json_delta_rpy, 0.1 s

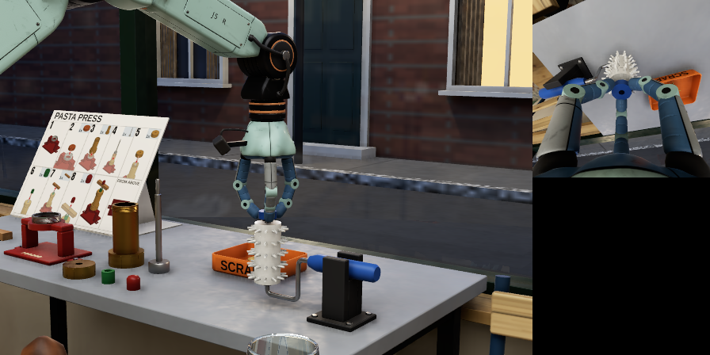R 550 -222 157, 1 -1 -100, 83 56 1, 24, tips 0 -19 146, 18 10 146, -17 10 146. Base. Camera -563 -803 403, 88 46 -15, 46 -89 0

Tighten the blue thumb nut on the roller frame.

{"arm": {"position": {"x": 0.3, "y": 0.3, "z": -0.1}, "rotation": {"roll": 0.2, "pitch": 0.2, "yaw": -12.5}, "grip": 0.06}}
